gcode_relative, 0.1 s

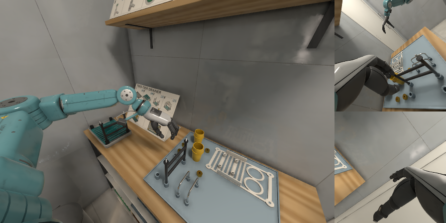R 522 -375 233, 32 -11 -94, 95 2 32, 96, tips 15 -12 123, 24 105 124, 6 106 125. L 484 250 191, 21 -17 -96, -32 92 -23, 30, tips 15 -24 125, 23 -69 126, 6 -69 125. Base. Head 34 29. Camera 186 50 509, 73 48 -49, 55 -83 0

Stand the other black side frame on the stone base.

T2 G91 G1 X-4.4 Y-14.0 Z-2.0 A-1.9 B1.6 C-6.8 S30.3
